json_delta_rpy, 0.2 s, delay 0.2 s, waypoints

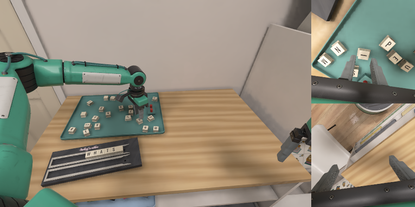R 454 -212 231, 0 0 -100, 0 100 0, 110. L 603 346 58, 0 0 -100, 50 87 0, 32. Base. Head 25 38. Camera 133 37 555, 72 33 -61, 42 -91 0

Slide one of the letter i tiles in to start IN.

{"right": {"position": {"x": 0.1, "y": 0.2, "z": 0.0}}, "left": {"position": {"x": -0.1, "y": 0.5, "z": -31.6}, "rotation": {"roll": 0.1, "pitch": -0.2, "yaw": -0.5}}, "head": {"pan": -0.1, "tilt": 0.0}}
